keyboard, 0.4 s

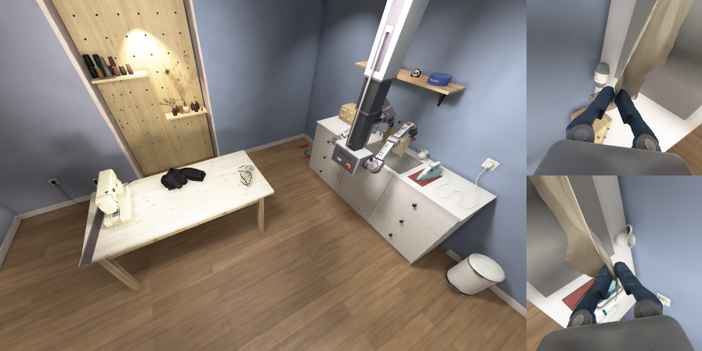R 1400 998 1644, 57 77 29, 68 -64 35, 1. L 1300 997 1841, 57 77 29, -68 64 -34, 2. Base. Camera 1303, 0 68 74, 100 0 0

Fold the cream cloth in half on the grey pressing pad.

R> f3 x1 L> d1 f3 w1 z2
